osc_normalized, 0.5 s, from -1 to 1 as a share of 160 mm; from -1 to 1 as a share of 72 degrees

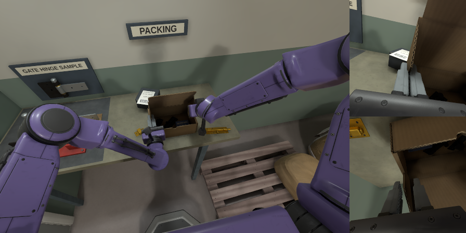R 555 -192 138, 68 1 -73, 0 100 1, 26. L 564 16 110, 100 3 -1, 3 -100 1, 6. Base. Camera 126 -15 630, 63 -12 -77, -19 -98 0

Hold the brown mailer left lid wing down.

[-0.241, -0.233, 0.375, -0.092, -0.140, -0.258, 0.46, 0.000, 0.000, 0.000, 0.000, 0.000, 0.000, 0.88, 0.000, 0.000, 0.000]
